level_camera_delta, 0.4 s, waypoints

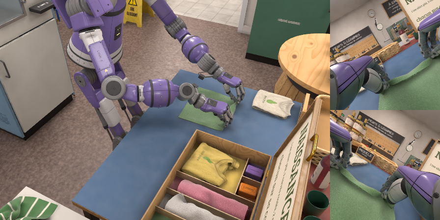R 263 872 913, 44 89 -8, 83 -44 -35, 0, tips 14 46 122, 22 56 126, 4 56 125, -13 49 122. L 333 873 1052, 32 89 -32, -77 44 46, 0, tips 16 -45 123, 23 -58 126, 4 -57 125, -12 -51 122. Base. Camera 1699, 0 66 75, 100 0 0

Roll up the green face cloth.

R500502501500500499500t506533479i498474487m501486493r500501500 L500501500500500498501t501484493i497515494m500506497r500500500 B500500500
